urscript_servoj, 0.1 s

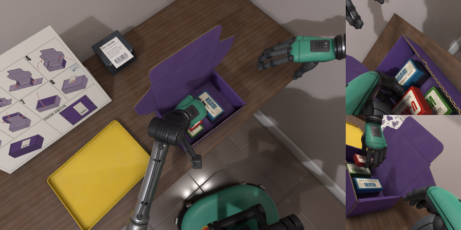R joints 35 23 1 92 66 -87 -48, 558 -206 922, 14 23 -96, 49 83 27, 96, tips 15 -13 123, 21 106 124, 4 107 126, -12 107 122, -28 102 104. L joints 41 30 -38 97 55 -68 -41, 539 79 838, 24 7 -97, -29 96 0, 42, tips 15 -17 124, 21 -74 125, 4 -74 125, -13 -74 121, -28 -71 109. Torso joints 247. Base. Camera 375 174 1449, 30 -7 -95, -34 -94 -3
servoj([0.6052, 0.4011, 0.0094, 1.6124, 1.1510, -1.5221, -0.8375]) # right
rq_move(0) # right
set_thumb([0.015, -0.013, 0.123]) # right
set_index([0.021, 0.106, 0.124]) # right
set_middle([0.004, 0.107, 0.126]) # right
set_ring([-0.012, 0.107, 0.122]) # right
set_little([-0.028, 0.102, 0.104]) # right
servoj([0.7115, 0.5180, -0.6609, 1.6972, 0.9628, -1.1931, -0.7094]) # left
rq_move(143) # left
set_thumb([0.015, -0.017, 0.124]) # left
set_index([0.021, -0.074, 0.125]) # left
set_middle([0.004, -0.074, 0.125]) # left
set_ring([-0.013, -0.074, 0.121]) # left
set_little([-0.028, -0.071, 0.109]) # left
set_torso([0.247])
set_base([0.000, 0.000, 0.0000])

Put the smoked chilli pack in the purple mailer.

servoj([0.6045, 0.4014, 0.0101, 1.6135, 1.1514, -1.5224, -0.8374]) # right
set_thumb([0.015, -0.012, 0.123]) # right
set_index([0.021, 0.107, 0.124]) # right
set_middle([0.004, 0.107, 0.125]) # right
set_little([-0.028, 0.104, 0.102]) # right
servoj([0.6691, 0.5103, -0.6791, 1.6554, 0.9424, -1.1236, -0.7466]) # left
rq_move(183) # left
set_thumb([0.016, -0.041, 0.119]) # left
set_index([0.020, -0.059, 0.122]) # left
set_middle([0.004, -0.068, 0.123]) # left
set_ring([-0.012, -0.070, 0.121]) # left
set_little([-0.028, -0.070, 0.109]) # left
set_base([0.000, 0.000, -0.0001])
